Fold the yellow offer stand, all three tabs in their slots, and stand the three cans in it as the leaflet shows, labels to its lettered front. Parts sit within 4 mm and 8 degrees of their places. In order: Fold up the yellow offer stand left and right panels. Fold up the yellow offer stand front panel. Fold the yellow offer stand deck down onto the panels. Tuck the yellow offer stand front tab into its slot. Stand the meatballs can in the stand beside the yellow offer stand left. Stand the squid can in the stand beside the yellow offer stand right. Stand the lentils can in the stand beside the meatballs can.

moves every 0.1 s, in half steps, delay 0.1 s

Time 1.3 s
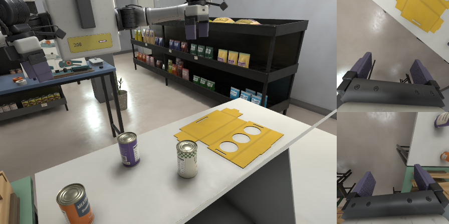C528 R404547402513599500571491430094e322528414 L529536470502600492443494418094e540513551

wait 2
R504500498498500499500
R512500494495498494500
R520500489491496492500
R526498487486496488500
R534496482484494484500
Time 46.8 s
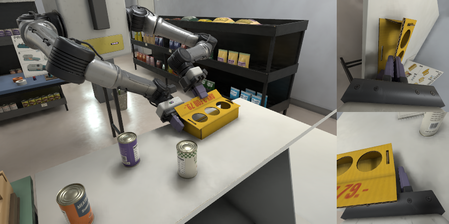C528 R510599409554551433423500437028e435533391 L531586436546569444545428447004e547556535

R450474555517496514500e489476488
R440458556524498519500e482460480
R440436534532498527500e464438468
R449420511541500536514
R482424490543500540500
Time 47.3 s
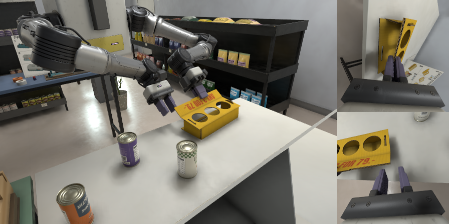C528 R496585419542576450424500435028e427520384 L531587437545569444544428447004e547556535

R523440482544500538500 L500508500
R564458471545500536500
R588472464545500536500
R590484468541500533500
R582494476532500527500
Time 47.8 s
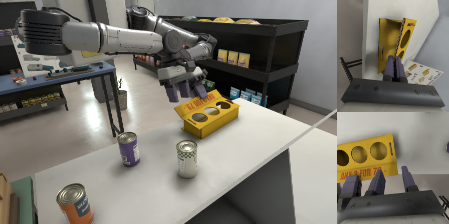C528 R512575411512598486424500435042e432516388 L531587436545570444545428447004e547556535

R573506485527500524500
R568530503524500521500
R558548518519500515500
R542552524510500510500
R525538517505500506500
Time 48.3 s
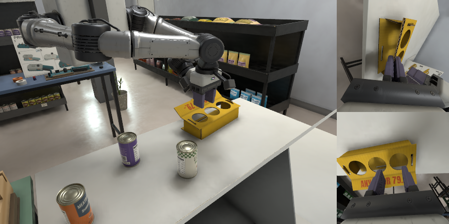C528 R529582412495600507424501435042e450526406 L531587436546569444544428447004e547556535

R512522508
hold
hold
hold
hold
hold
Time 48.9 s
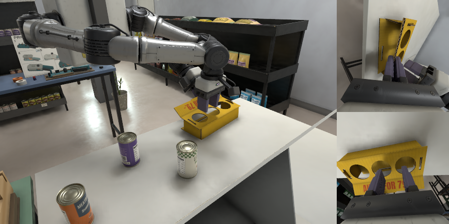C528 R530585413493599508424500435042e452528410 L531587436546569444544428447004e547556535

hold
R498522503497502498500
R495542507493502495500
R494546505
R498536503
R499524502
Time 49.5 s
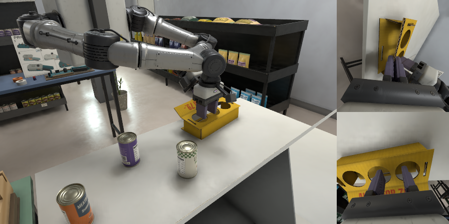C528 R530593414495600505424500436042e452532409 L531587436546569444544428447004e547556535

R499516502
hold
R499502502
R499500502500500500460
R500500500500500500460
R500500500500500500460
hold
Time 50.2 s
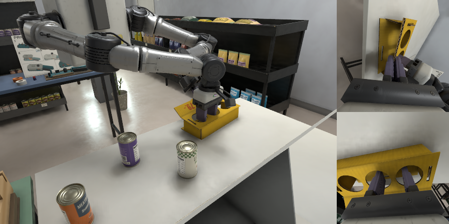C528 R530595414496600505424500436042e452533410 L531587436545569444545428447004e547556535

hold
R497500501500500500466
hold
R500500500
L500508500503502502510
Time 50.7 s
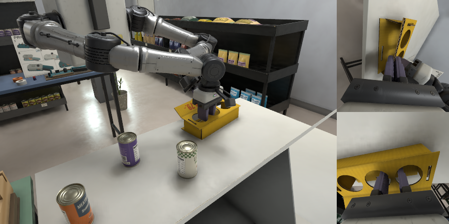C528 R530595414496600505424500435024e452533409 L531587436546569444545428447004e547556535

hold
hold
hold
hold
hold
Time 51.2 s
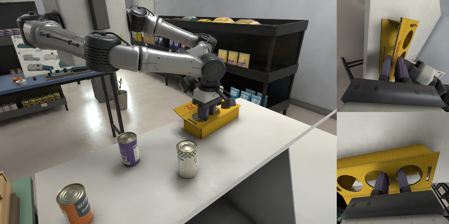C528 R530595414495600505423500436024e452533410 L531588437545570445545429446014e547556535

L499496502
L489482512
R499504502 L481468521500500500486
R499504502497500498500 L482470505
R499504502 L491482482
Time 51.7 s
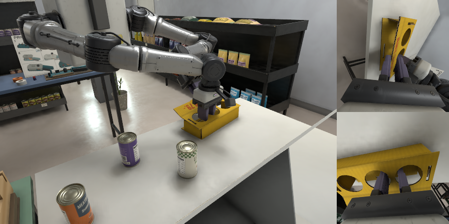C528 R529595415495600505424500435024e452533409 L528583439545571445545429445014e548554535

L493500468500498500500
L493514471e493506468
R499502502498500499500 L485532483498506499500e493510485
R499502502 L480540494497514498500
L481542496498518499500
